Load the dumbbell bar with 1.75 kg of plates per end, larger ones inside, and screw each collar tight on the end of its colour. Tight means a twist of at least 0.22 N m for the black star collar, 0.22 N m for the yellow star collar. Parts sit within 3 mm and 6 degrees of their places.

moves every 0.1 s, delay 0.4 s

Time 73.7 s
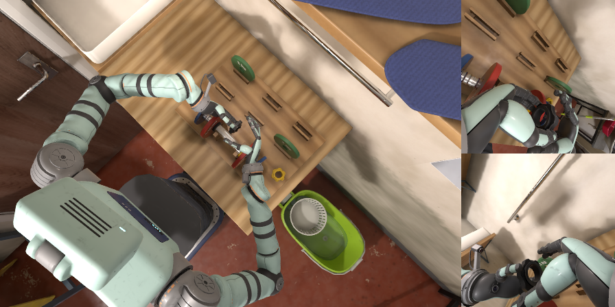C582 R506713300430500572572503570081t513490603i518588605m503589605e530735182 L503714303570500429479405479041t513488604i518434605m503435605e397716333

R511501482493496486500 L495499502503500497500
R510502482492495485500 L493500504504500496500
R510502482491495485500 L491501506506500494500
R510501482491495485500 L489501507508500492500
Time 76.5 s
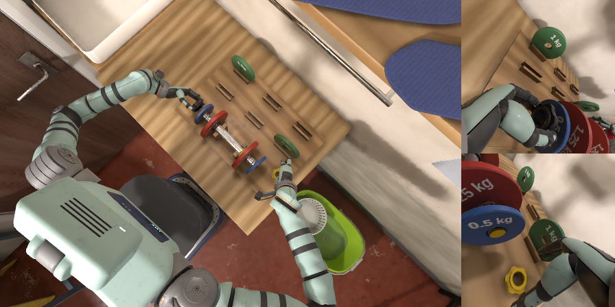C582 R543749268499600501531500595081t513489603i518588605m503589605e554680177 L469744329570500429449430450041t513488604i517434605m503435605e360732314

L499498499
hold
hold
hold
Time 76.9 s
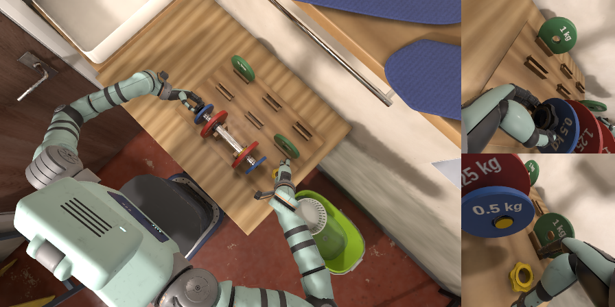C582 R543754268500600500530500595081t513489603i518588605m503589605e554683178 L470747328570500429453425453041t513488604i517434605m503435605e361732314

hold
hold
hold
hold
hold
hold
hold
hold
hold
hold
hold
hold
hold
hold
hold
hold
hold
hold
hold
hold
hold
hold
hold
hold
Lt501479496m501508498
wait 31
R500503500t500508501i500497500m500497500
R500508501t500513501i500492500m500491500
R500512501t500516501i500489500m500488500
R500515501t500513500m500488500
R500513500t500513500i500491499m500488500
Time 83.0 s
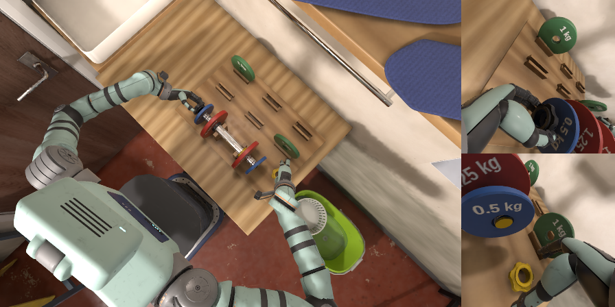C582 R543754268500600500530500595081t513489603i518588605m503589605e554683178 L470747328570500429453425453041t512488604i517434605m503435605e361732314

R499508499t500507500i500488500m500488500
R499503499t500503500i500492500m500492500
Rt500510499i500497500m500501500e500499504
Rt502524495i499490499m500499499
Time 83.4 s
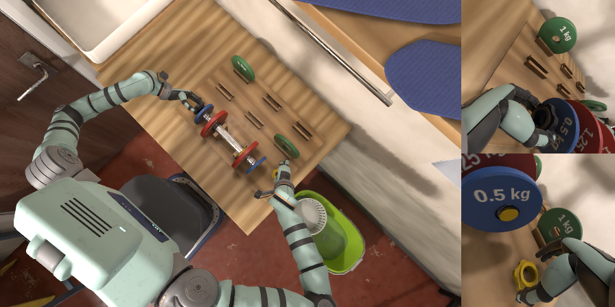C582 R544760269500600500530500595059t513505604i518576605m503578605e554687180 L470747328570500429453425453041t512488604i517434605m503435605e361732314

Rt503537488i499481496m500493498 Lt502480497
Ri499478496m500490498
R500499500t504536487i499473494m501486497
Rt504534488i499474494
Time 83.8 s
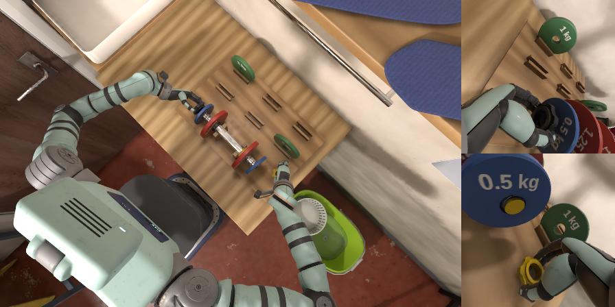C582 R544762269500600500530500595045t513511604i518568605m503568605e554688180 L470747328570500429453425453041t512488604i517434605m503435605e361732314

Rt503532489i499476495m501487497
Rt503528491i499481496m500490498
Rt502524494i499484498m500492499 Lt502479496i500514498
Rt502520495i499487498m500493499
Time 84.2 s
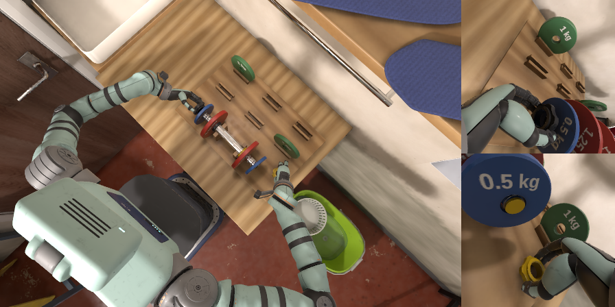C582 R544762269500600500530500595041t513516604i518569605m503569605e554688181 L470747328570500429453425453041t513488605i517434605m503435605e361732314

R499496499t502518496i499489499m501494499
R499493499t502517497
R500487500501500501500i499487499
R499483499501501502500t502521495i499486498m500493499
R498483498502503505500t502523494i499484497m500492498
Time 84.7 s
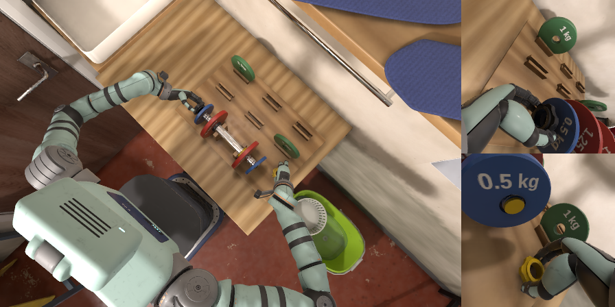C582 R544762269500600500530500595041t512515604i518569605m503569605e554688181 L470747328570500429453425453041t513488605i518434606m503435605e361732314

R498484498504504509500t502525493i499483497
R498488498505505513500t502527492i499482497m500491498
R498491498505506515500
R497492497506507515500
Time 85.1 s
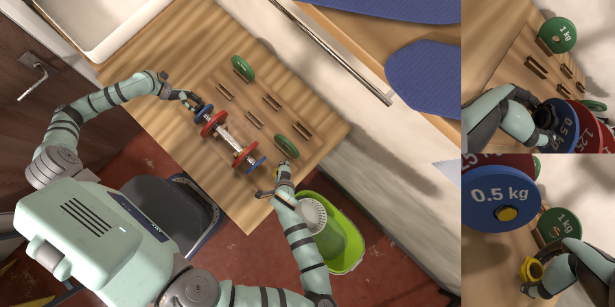C582 R544758269498600501531500595042t513515605i518569605m503569605e554685179 L470747328570500429453425453041t513488605i518434606m503435605e361732314

R497492497507507515500t502525493i499483497 Lt503480497i499513498
R496493497506507516500
R496493497506507516500t502523494i499484498m501493499
R496493496506507516500t502522495i499485498
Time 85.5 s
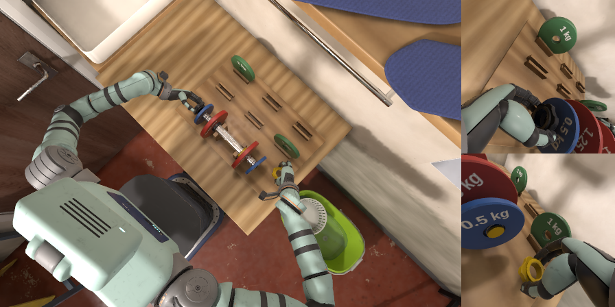C582 R542753268481598508538500592041t513515604i518568605m503569605e553682176 L470747328570500429453425453041t513488605i518434606m503435605e361732314

R497494496506507516500t502521495i499486498
R496494497507506516500
R495493497507506515500t502520495
R496493497506507515500t502521495
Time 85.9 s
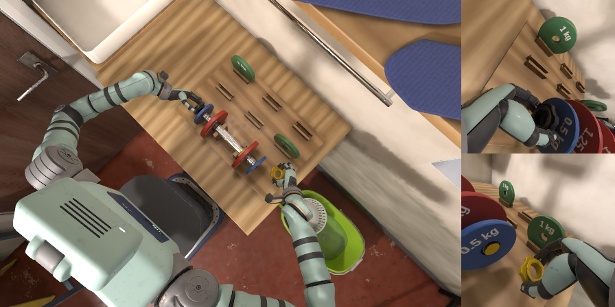C582 R540750268460589521548501588041t513515605i518569605m503569605e552680171 L470747328570500429453425453041t514488605i517434606m503435605e361732314

R495494497506507516500t502522495i499485498
R494495497506507516500t502523494i499484497
R494496498506507516500 Lt501480496
R494498499507507516500
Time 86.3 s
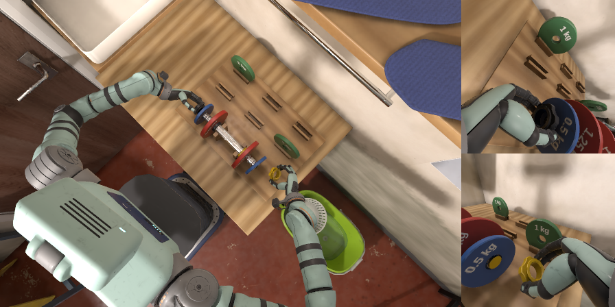C582 R539747267443575534556505583041t513515604i518569605m503569605e552679168 L470747328570500429453425453041t514488605i517434606m503435605e361732314

R493500499507507516500m501492499
R492501500506507516500
R492502501506507516500
R492503501507507516500
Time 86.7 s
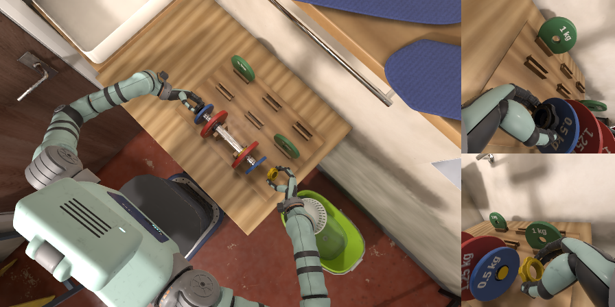C582 R536745267431556546562513577041t513515604i517569605m503569605e549688162 L470747328570500429453425453041t514488605i517434606m503435605e361732314

R492503500507507516500
R491503501506507515500
R491503502506506514500e478535496
R491502502505505512500e478532497
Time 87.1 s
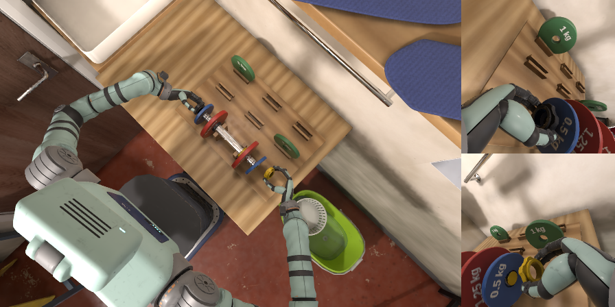C582 R534745267426533558566521572041t513515604i517569605m503569605e543702156 L470747328570500429453425453041t514488605i517434606m503435605e361732314

R492501503504504509500e484522500
R494500503502503505500 Lt500480496
R495500502501501503500
R497499501
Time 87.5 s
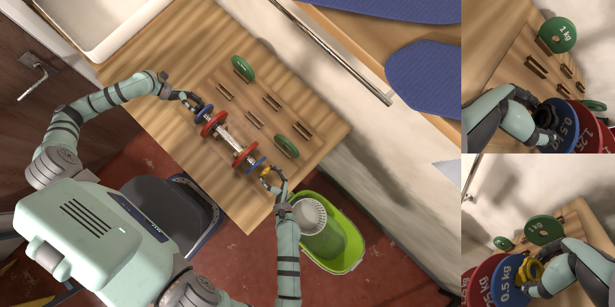C582 R530747268427510568567530568041t513515604i517569605m503569605e534717153 L470747328570500429453425453041t514488605i517434606m503435605e361732314

hold
hold
R498497500
R497497500 L500499498
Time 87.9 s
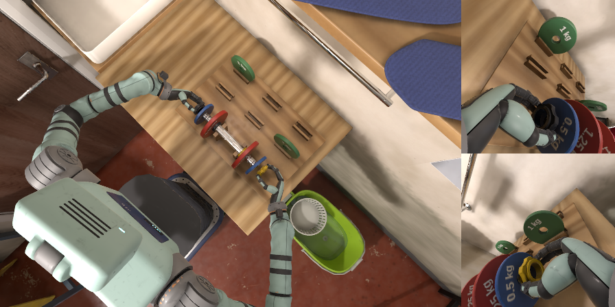C582 R528747270430500571567534566041t513515604i517569605m503569605e530723153 L470747328570500429453425453041t513488605i517434606m503435605e361732314

R497497500 L501499497
R496497501t502522495i500485498 L501499496
R494497502 L502499495501501500500
R494497504 L504498495502500499500
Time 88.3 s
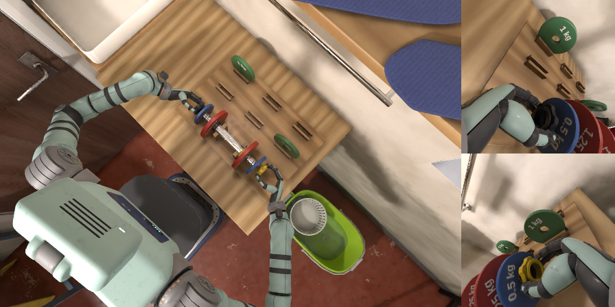C582 R527747270430500571567534566041t513515604i517569605m503569605e530723153 L470747328570500429453425453041t512488605i517434606m503435605e361732314

R493497505498500502500 L505498494503500497500
R493498505495500504500 L505499493504500495500
R493498505493500507500 L504498494507500493500
R494497505491500509500 L503498495509500491500
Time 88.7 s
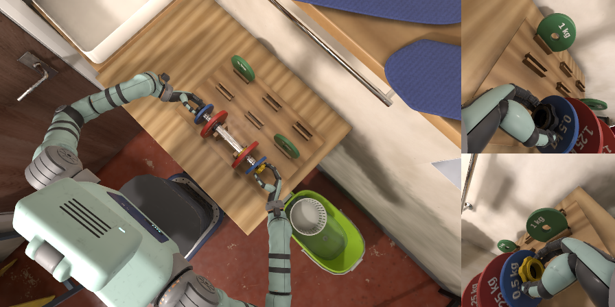C582 R526746271430500571567534566041t513515605i518569605m503569605e531722154 L471747326570500429452426453041t512488605i517434606m503435605e361732314

R496497504489500510500 L502499496510500490500
R496498503489500511500 L502499496511500489500
R496498503491500509500t506522494m500492498 L501499497509500491500e506514483
R496498503494499506500 L501499497506500493500
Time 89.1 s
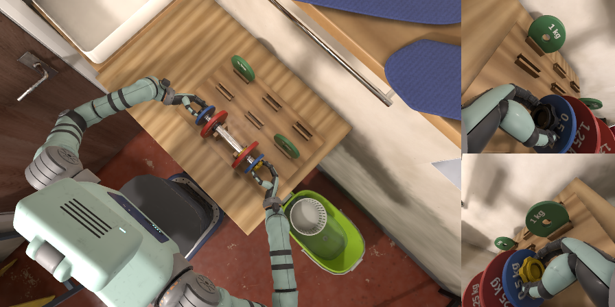C582 R523746274430500571564545563041t511515604i518568605m503569605e536717157 L474747324570501429446435447041t512488605i517434606m503435605e363735311

R496498502497499503500 Lt501478496i500515497m500509498
Rt505526493i499483497m500491498
Rt505527493i498482497m500490499
hold
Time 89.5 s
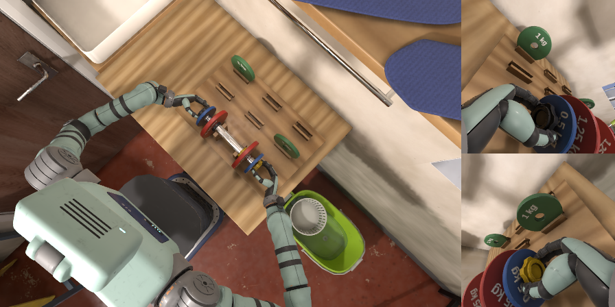C582 R523746274430500572556562555041t511515604i519568605m503569605e545704162 L474747324570501429438451439041t513488604i517434606m503435605e364741304

Rt504521495i499486498m500493499 Lt501483497i500511498m501506498
Rt501507499i500495500m500498500 Lt500494500i500504500m500502500
Rt499499500i501500500m500501500 Lt500501500i500499500m500499500
Rt499499500i501501500m501501500 L501498497t500501500i500499500m500499500
